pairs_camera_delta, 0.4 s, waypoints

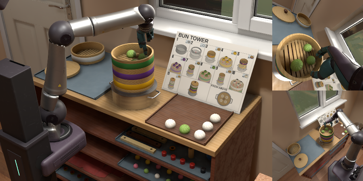R 36 -191 1800, 14 84 53, -14 -51 85, 60, tips 15 9 125, 24 84 125, 7 84 125, -10 39 64, -21 39 58. Base. Camera 1045, -5 -85 -52

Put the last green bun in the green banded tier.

position x=+50 y=+45 z=-78 rotation rx=-0.1 ry=-0.5 rz=-0.2 grip=+1 thumb thumb_x=+0 thumb_y=+0 thumb_z=+0 index index_x=+0 index_y=+0 index_z=+0 middle middle_x=+0 middle_y=+0 middle_z=+0 ring ring_x=+0 ring_y=+1 ring_z=+3 little little_x=+0 little_y=+1 little_z=+0 | base forward=+0 left=+0 turn_left=+0.0
